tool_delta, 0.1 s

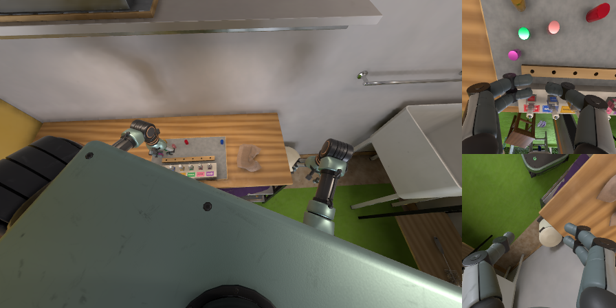R 342 702 234, 0 100 0, -76 0 65, 80, tips 0 -49 146, 12 48 146, -12 48 146. L -354 779 369, 0 100 0, 100 0 5, 18, tips 0 18 129, 12 -17 131, -12 -17 131. Base. Head 22 64. Camera 865, 0 90 43, 100 0 0

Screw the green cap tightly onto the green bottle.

R500500500500500500501t500500500i500500500m500500500 L501500513500501500501t500500500i500500500m500500500 B500500500 E500500
